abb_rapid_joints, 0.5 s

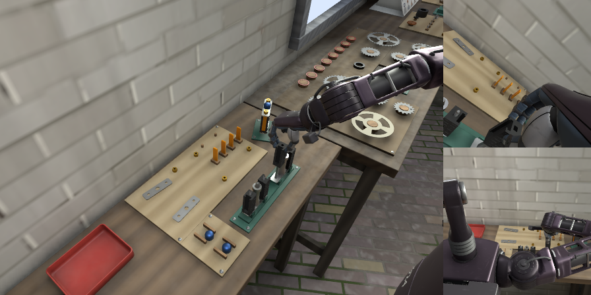R joints 113 72 -119 134 52 -68 78, 437 -238 1014, 2 -1 -100, 99 -10 2, 18, tips 12 23 104, 19 53 105, 5 54 105, -8 35 47, -18 35 42. Torso joints 693. Base. Camera 223 276 1536, 44 -56 -70, -79 -62 1
MoveAbsJ [112.5,71.9,-119.1,134.4,51.8,-68.1,77.5], vmax, fine, tool0;
g_MoveTo 17.7;
Set_thumb [12.0,23.4,104.2];
Set_index [19.2,53.0,105.3];
Set_middle [4.8,54.5,105.3];
Set_ring [-8.0,35.1,46.9];
Set_little [-18.4,35.1,42.4];
Set_torso [693.3];
Set_base [0.0,0.0,0.0];

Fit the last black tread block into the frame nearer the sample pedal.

MoveAbsJ [102.9,70.4,-121.5,132.5,40.0,-63.7,83.5], vmax, fine, tool0;
g_MoveTo 3.2;
Set_thumb [13.0,32.4,102.2];
Set_index [19.2,48.0,103.3];
Set_middle [4.6,49.2,103.5];
Set_ring [-9.0,36.1,46.8];
Set_little [-18.1,35.1,42.3];
Set_base [0.0,-0.1,0.0];
